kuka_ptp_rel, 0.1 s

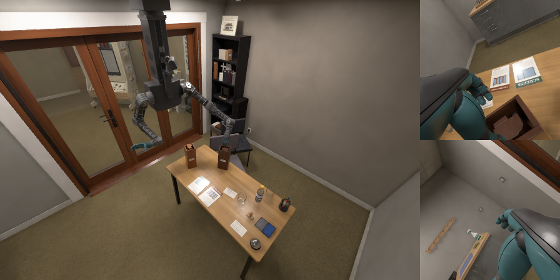R joints -36 10 -5 113 97 101 14, 234 -472 426, 57 -82 2, -82 -57 1, 96, tips 15 -31 111, 21 124 112, 4 124 113, -13 125 109. L joints 40 32 -32 60 75 -68 -62, 631 287 366, 0 1 -100, -47 88 0, 62, tips 15 -8 124, 21 -85 125, 4 -85 125, -13 -86 122. Torso joints 754. Base. Camera 1547 -738 1465, -59 52 -62, 66 75 1

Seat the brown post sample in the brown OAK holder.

R: PTP_REL {A1 0.05, A2 0.01, A3 0.01, A4 -0.01, A5 0.01, A6 -0.01, A7 -0.02}
L: PTP_REL {A1 -0.90, A2 1.96, A3 0.72, A4 4.65, A5 0.21, A6 -1.39, A7 2.92}
L: GRIP(61.9)
